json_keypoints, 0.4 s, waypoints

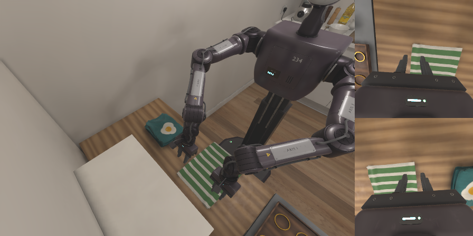R 652 -116 949, 24 0 -97, -2 -100 0, 35. L 655 112 948, 24 -1 -97, -1 -100 0, 34. Base. Camera 931 190 1725, -42 -51 -75, -75 66 -3
{"right": {"points": [623.4, -115.9, 1065.3, 652.7, -88.8, 948.8, 651.8, -144.2, 948.8]}, "left": {"points": [626.0, 112.3, 1064.3, 654.6, 84.9, 947.9, 655.4, 138.4, 947.8]}, "base": [0.0, 0.0, 0.000]}

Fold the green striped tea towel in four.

{"right": {"points": [623.2, -115.3, 1010.0, 652.5, -88.2, 893.5, 651.6, -143.6, 893.6]}, "left": {"points": [626.4, 111.5, 1010.4, 654.8, 84.7, 893.8, 655.5, 138.3, 894.0]}, "base": [0.0, 0.2, 0.000]}
